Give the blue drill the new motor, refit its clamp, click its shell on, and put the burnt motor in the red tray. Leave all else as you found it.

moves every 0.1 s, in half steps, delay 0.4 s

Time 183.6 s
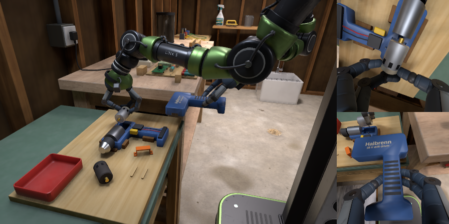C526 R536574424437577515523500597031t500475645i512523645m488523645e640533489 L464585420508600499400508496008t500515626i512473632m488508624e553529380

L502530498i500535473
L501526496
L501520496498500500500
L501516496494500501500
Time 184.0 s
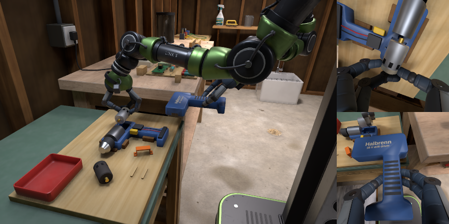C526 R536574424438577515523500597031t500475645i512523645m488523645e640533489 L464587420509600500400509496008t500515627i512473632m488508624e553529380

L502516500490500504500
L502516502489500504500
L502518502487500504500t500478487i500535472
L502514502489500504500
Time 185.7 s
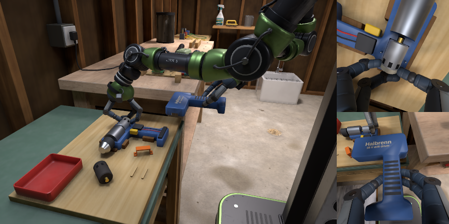C526 R536574424437577515523500597031t500475645i512523645m488523645e640533489 L464596420506599492400506495010t500516627i512471632m488507625e552528382

L504496501t500521504i500485513m500471505
L508478499t500508502i500483511
L512460490t500497500i500482508m500489501
L529458458503496504500i500484504
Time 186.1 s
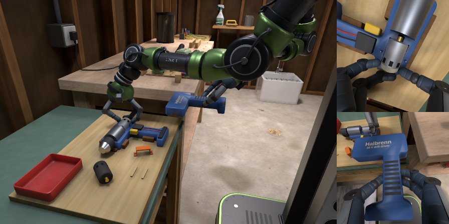C526 R536574424437577515523500597031t500475645i512523645m488523645e640533489 L463595421506599492400506495026t500524627i512468634m488494627e551528382

L543460423505490505500t500495499i500501497
L562482390507488507500i500511492
L570496376509486506500i500514489m500499500
L571510370507486507500i500511489
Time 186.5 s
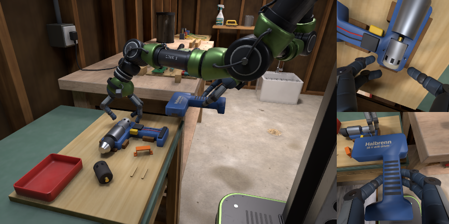C526 R535575424438577515523500597031t500475645i512523645m488523645e640533489 L464590419506599492400506494056t500534630i512451646m488471630e553529381

L569512374507486505500i500508492
L562514388505486505500
L551510408505490503500i500502498
L534506441
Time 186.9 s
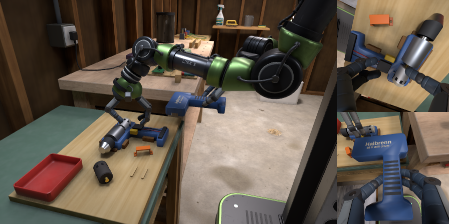C526 R536574424437577515523500597031t500475645i512523645m488523645e640533489 L473588403503600496401503488048t500532629i512464637m488470630e565535372

L517502471502496502500
L506500491
hold
Rt500544474i500463481m500464482
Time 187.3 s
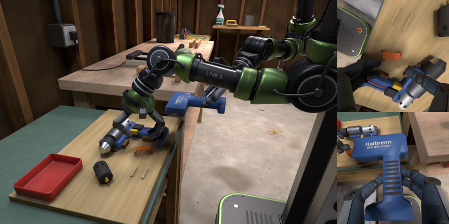C526 R536574424438577515523500597031t500475645i512523645m488523645e640533489 L483590385501600500402501481045t500532629i512469631m488470630e583539362

hold
L502510500498500500500t500503502i500497502m500497502
L502532502
L502548502498498500500m500497502
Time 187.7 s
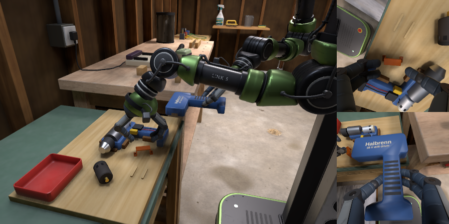C526 R535574424438577515523500597031t500475645i512523645m488523645e640533489 L484591383500600501402500480045t500532629i512470631m488470630e584539362

L500552502t500501501
L500540500
hold
L502510500
hold
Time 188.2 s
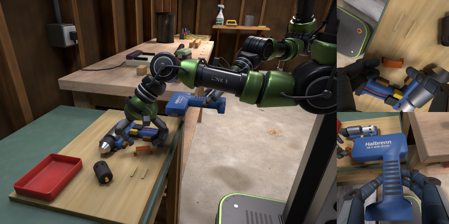C526 R536574424438577515523500597031t500475645i512523645m488523645e640533489 L484595384500600500402500480050t500534631i512467633m488467632e584539362

hold
hold
Lt500496498i500504498m500504498
Lt500495498i500505498m500505498
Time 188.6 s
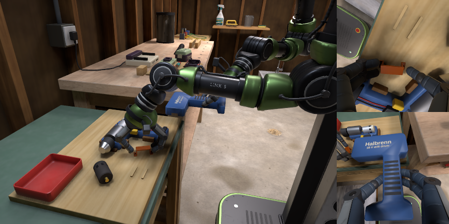C526 R536574424438577515523500597031t500475645i512523645m488523645e640533489 L484600384500600500402500479051t500535632i512467633m488466633e583539362

hold
Lt500497499i500504499m500503499
Lt500495500i500505500m500505500
Lt500498499i500501499m500501499
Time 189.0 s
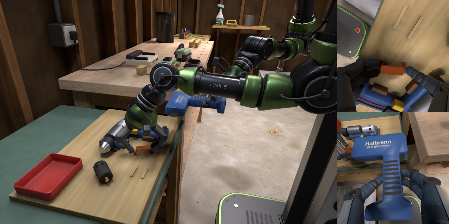C526 R536574424438577515523500597031t500475645i512523645m488523645e640533489 L484600384500600500402500479046t500532630i512470631m488469631e583539362

Lt500496498i500502499m500503499
Lt500493497i500504498m500505498
L502494500t500493497i500505498
L502472500t500493497i500506498m500506498
L500446502
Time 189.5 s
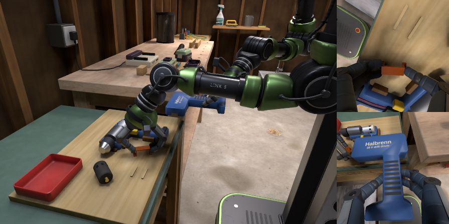C526 R536574424438577515523500597031t500475645i512523645m488523645e640533489 L484600384500600500402500479040t500529630i512472631m488472631e583539362

L494418513500506500500t500494498i500505499m500507498
L484406527500514500500i500502500m500508498
L466424551500526500500
L454454571500538500500
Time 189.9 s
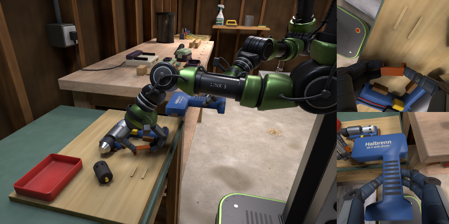C526 R535574424438577515523500597031t500475645i512523645m488523645e640533489 L484598384500600500402500479036t500527628i512475629m488472631e583539362

L444480587500544500500
L441492592500546500500
L439500594500544500500
L441504592500542502500
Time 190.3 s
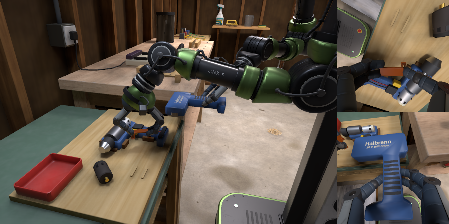C526 R536574424438577515523500597031t500475645i512523645m488523645e640533489 L481586387500600500401500485035t500526628i512477629m488472631e580539363

L451512580502530502500
L462516561t500494499m500509497
L478514536
L491508518
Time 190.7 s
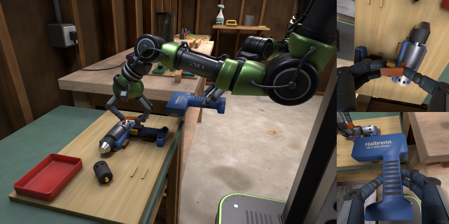C526 R535574424438577515523500597031t500475645i512523645m488523645e640533489 L472584402500600499401501511035t500526628i512477629m488472631e569536368

hold
hold
hold
hold
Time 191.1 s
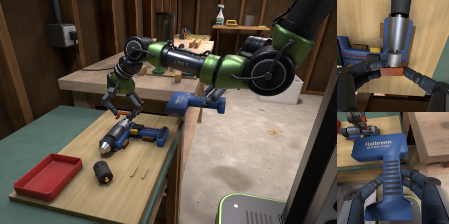C526 R535574424438577515523500597031t500475645i512523645m488523645e640533489 L464586413500600499403500524035t500526629i512477629m488472631e560533373

R503500504 L503498504 B500502500
R503500508 L503498508 B500504500
R506500513 L504498513 B500507500
R507498515 L507500515 B500509500
R507498517t500544473 L507500519 B500509500
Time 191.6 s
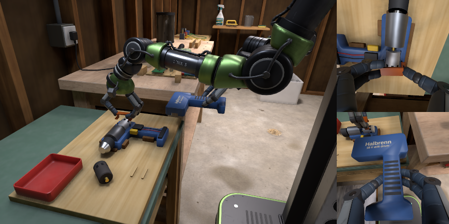C526 R536574424438577515523500597031t500475645i512523645m488523645e640533489 L464587414500600500403500523035t500526629i512477629m488472631e560533373

R505498517 L507498517 B500508500
R504498513 L504498513 B500505500
R504498510
hold
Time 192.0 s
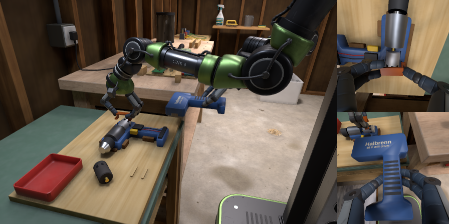C526 R536575424438577515523500597031t500475645i512523645m488523645e641532487 L464587413500600500403500523035t500526629i512477629m488472631e559533372

L503498504
Li500500501m500509496
hold
hold
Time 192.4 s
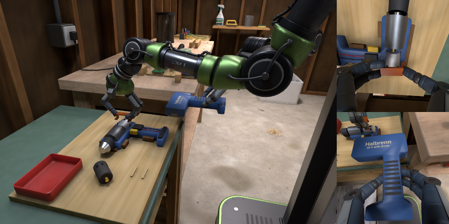C526 R535574424437577515523500597031t500475645i512523645m488523645e643532485 L464587413500600500403500523035t500526629i512477629m488472631e558533370

hold
hold
hold
hold
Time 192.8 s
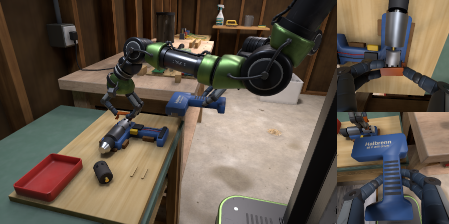C526 R536574424437577515523500597031t500475645i512523645m488523645e643532485 L464587414500600500403500523035t500526629i512477630m488472630e558533371

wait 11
L500510498500510498500
L498522498498520498500
L497528496498520498500
L500526498
L502522498
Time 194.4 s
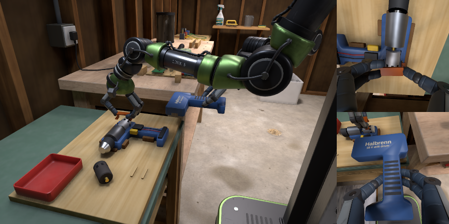C526 R536574424438577515523500597031t500475645i512523645m488523645e643532485 L464587414500600500403500523035t500526629i512477630m488472630e558533371

Rt500544472i500464482m500464483 L502518500500502500500
L502512500
L502506500
hold
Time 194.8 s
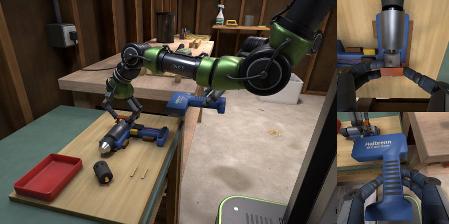C526 R536574424438577515523500597031t500475645i512523645m488523645e643532485 L464591414501600499405501532035t500526629i512477630m488472630e557533371

hold
R484502493 Lt500497499m500505499
R465506488 L502498500t500499500m500501500
R450510482498500502500 Lt500502500i500498500m500499500
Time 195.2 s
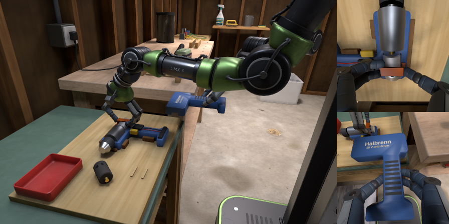C526 R536574424438577515523500597031t500476644i512523645m488523645e643532485 L464593414501600499406501533035t500526629i512477630m488472630e557533371

R444512481 L500492498t500503500i500497500m500497500
R442512480 L500468498t500504500i500495500m500496501
R439512478 L502438498t500506502i500491502m500494505
R428512474500500502500 L501408496500496500500m500497503
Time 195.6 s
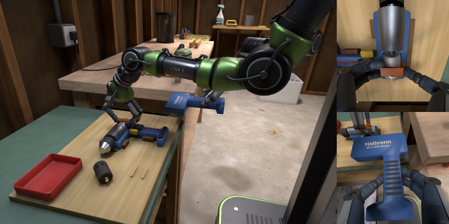C526 R534575423438577515523500597031t500476644i512523645m488523645e642532483 L464593414501600499406501533036t500527629i512477630m488472630e557533371

R414514470 L500396488500490500500t500503501m500499500
R396514465498500502500 L495412472500476500500m500502498
R384514462 L492442457502464500500
R377512459 L489470447502456502500
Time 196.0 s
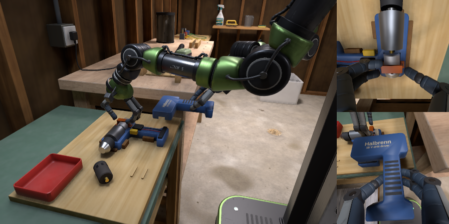C526 R524577420437576515523500597031t500476644i512523645m488523645e635536477 L463589414501600499406501533045t500531630i512472631m488467632e557533370

R379512460 L489486447502456502500
R394510466 L493494463500470502500
R416506472 L499496480500484500500
R446502483
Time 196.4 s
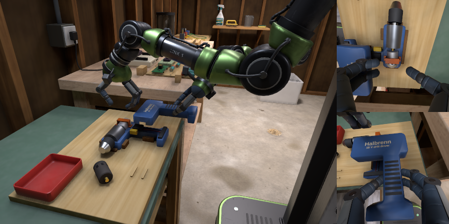C526 R508580415436576515523501597031t500476644i512523645m488523645e622539467 L463575410501600499403501523050t500534631i512467632m488467632e557532370

hold
L502498502
hold
hold
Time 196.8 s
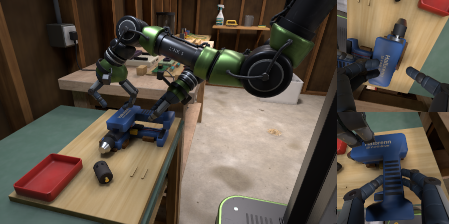C526 R488582409437576515523501597031t500476644i512523645m488523645e603538457 L461573403500600501400500503050t500534631i512467632m488467632e557533369

hold
hold
hold
L502498502
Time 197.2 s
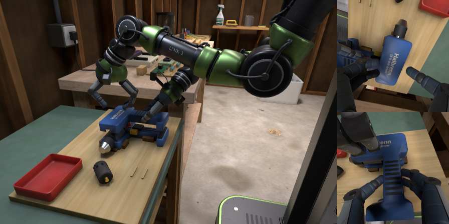C526 R486582408436576514523501597031t500476644i512523645m488523645e602538457 L461573403500600500400500503050t500534631i512467632m488467632e557533369

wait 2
R504514501 L502508502t500492499i500508499m500508499
R504530501 L502520502t500498500i500501500m500501500
R504536501502500502500 L502534500t500497499i500502499m500501499
R502530500t500543473i500463481m500463481 L502540500t500497499i500504499m500504499
R502524500 L504542499t500494499i500508499m500506499
R502520500500500500500 L504540499i500506499
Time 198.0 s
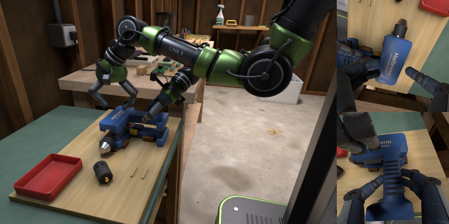C526 R486583408436576514523501597031t500476644i512523645m488523645e602538457 L461574403500600500400500503044t500531630i512470632m488470632e557533369

L504536501t500498499i500501499m500501499
L502528502498500502500t500496498i500503499m500503499
L502518502t500499500i500501500m500501500
L502508500t500496499i500503499m500503499
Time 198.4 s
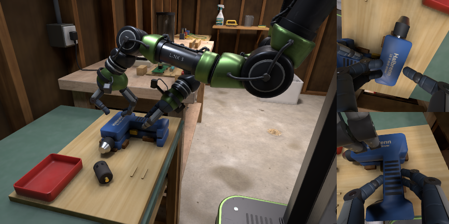C526 R486589408436575515523500597031t500476644i512523645m488523645e602538457 L461580403501600500400501503035t500527630i512475631m488474631e558533369

Lt500495498i500505499m500505499
Lt500500501i500500501m500501501
Li500499501
Lt500503502m500498501
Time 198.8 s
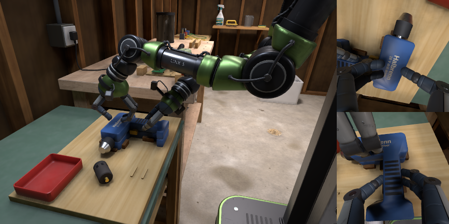C526 R486590408436575515523500597031t500476644i512523645m488523645e602538456 L461585403500600500400500503029t500523629i512477630m488477630e558533368

L502502502m500499500
R502502500 L502510500502498500500
R502504500 L502518500
R502506500 L502524500
R502510500 L502524500
R502512502 L502522500
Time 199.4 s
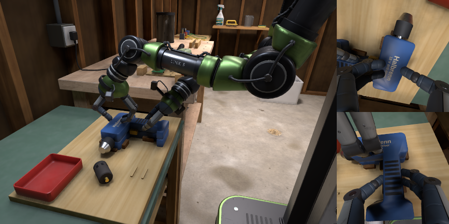C526 R486590408436575515523500597031t500476644i512523645m488523645e602538456 L461585403500600500400500503028t500523629i512478631m488478631e558533368

R502514502 L502524500
R502516502 L504526499t500502501
L504526499t500502502
Li500500501
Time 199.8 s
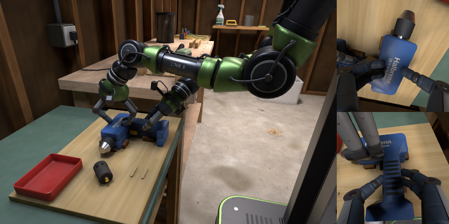C526 R486590408436575515523501597031t500476644i512523645m488523645e602538456 L461588403499600500400499502028t500523629i512478631m488478631e558533368

R502512502 L504518499
R502508502 L504508499t500499501i500502500m500502500
R502504502 L504496499t500496499i500504499m500504499
R502500502 L504480499t500495499m500505499
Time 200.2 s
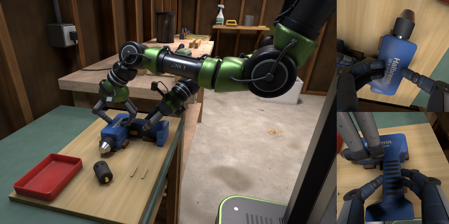C526 R486590408435575515523501597031t500476644i512523645m488523645e602538456 L461589403499600501400498502028t500522627i512478629m488477630e558533368

R502496502 L506468499t500495499i500504499
R502494502 L504456499t500504503i500497502m500497502
L504464499m500496502
hold
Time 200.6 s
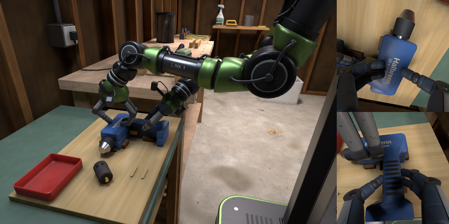C526 R486590408436575515523501597031t500476644i512523645m488523645e602538456 L461589403499600500400499502024t500520627i512480629m488479629e558533368

L502490502
Lt500501500
L502496502
hold
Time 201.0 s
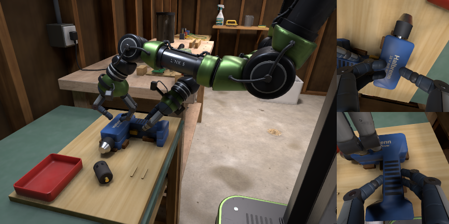C526 R486590408436576515523500597031t500475644i512523645m488523645e602538456 L461584403500600500400500502025t500521629i512479630m488479630e558533368

hold
hold
Rt500525490i500480493m500480493 L501504473507492503500t500507500i500493500m500493500
R502496502t500500501i500499500m500499500 L501508445513480504500
R502498500t500499500i500501500m500501500 L502512418519472507500
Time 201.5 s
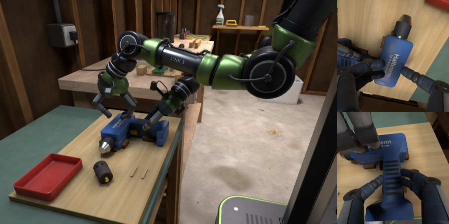C526 R486590408436576515523500597031t500475644i512523645m488523645e602538456 L461582403500600500400500502029t500524630i512478631m488478631e558533368

R502500500t500498500i500503500m500503500 L502512408522466508500
Rt500498499i500503500m500503500 L503514404524464510500
R502494500t500493500i500508500m500509500 L501516402524464510500
R508476501t500491500i500509500m500509500 L501516402524464510500
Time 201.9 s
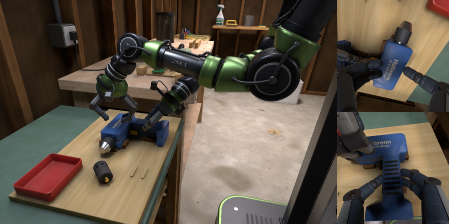C526 R486590408436576515523500597034t500473645i512524646m488524646e602538456 L461583398499600505400499496040t500529630i512472631m488472631e560534367

R518452501t500493501i500507501m500507501 L501516402524464510500
R540428505i500504501m500504501 L503514402524464508500
R559416514 L503514402524464508500
R582418526i500501500 L502512408522466508500
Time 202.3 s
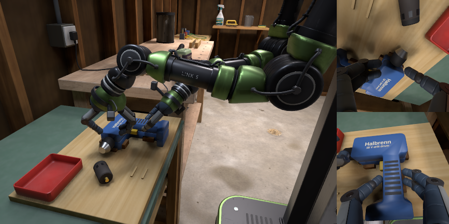C526 R486590408436575515523500597044t500468645i512530646m488530646e602538457 L461586383491598517403496476043t500530630i512471631m488471631e567536360

R598428536500502498500 L502512420520470509500
R607438540 L502508445513480506500
R607442540
R594450536
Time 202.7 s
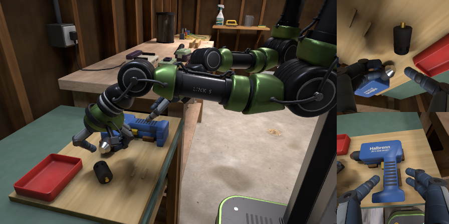C526 R492579409436575515523501597055t500463645i512535647m488535647e607539459 L461588367482594528410496456043t500530630i512471631m488471631e572538356

R574460530
R546474520
R524488510
hold
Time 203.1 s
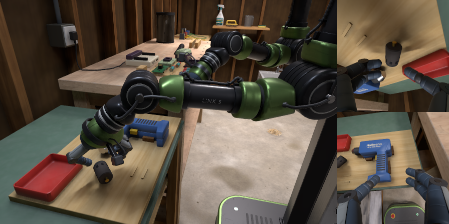C526 R511567416437576515524501597055t500463645i512536647m488535647e624538469 L461590358476591533416497446043t500530630i512471631m488471631e575538355

hold
hold
L502514500
L502530502
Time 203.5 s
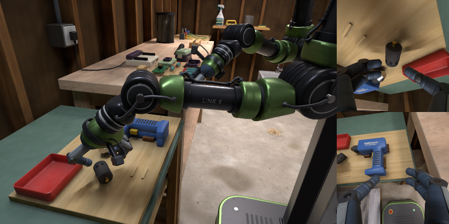C526 R517564418437576515524501597055t500463645i512536647m488535647e628538472 L461590358476591533416497446043t500530630i512471631m488471631e575538355

L502542502
L500544500498500502500
L500538500
L502532500
L502520502
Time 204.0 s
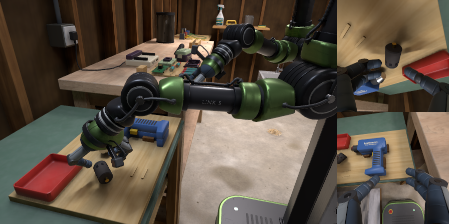C526 R517564418437576515524500597055t500463645i512536647m488535647e628538472 L461593358476591533416497446043t500530630i512471631m488471631e575538355

hold
hold
hold
L502498500t500496500i500504500m500504500
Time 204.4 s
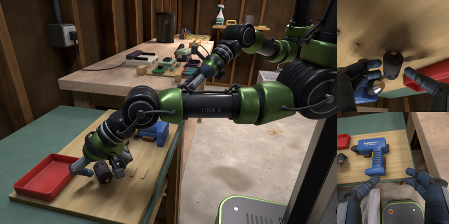C526 R517564418437576515524500597055t500463645i512536647m488535647e628538472 L460599358475591532416496447043t500530630i512471631m488471631e575538355

Lt500488500i500512500m500512500
Lt500495498i500504499m500504499
Lt500498500i500500499m500501500
Lt500494496i500505497m500504497
Lt500487493i500511496m500510496
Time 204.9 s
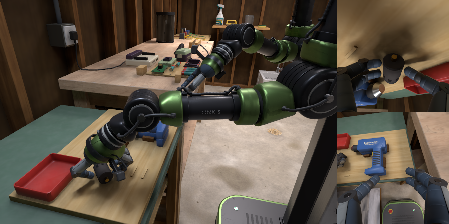C526 R517564418437576515524500597055t500463645i512536647m488535647e628538472 L460600358475591532416496447042t500530630i512471631m488471631e575538355

L502494500t500482490i500515494m500514494
L502472500t500484491
L498450500500498500500t500485492
L477428498500490500500
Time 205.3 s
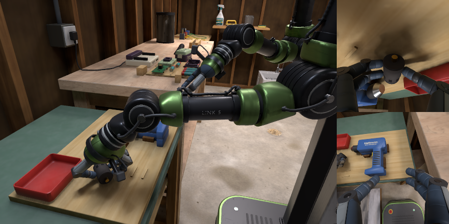C526 R517564418437576515524500597055t500463645i512536647m488535647e628538472 L461600358475591532416496447031t500524629i512476630m488476630e575538355

L451424496500482500500
L418442494500470500500
R502498500500500498500 L395468492500462500500
L383490490500458500500
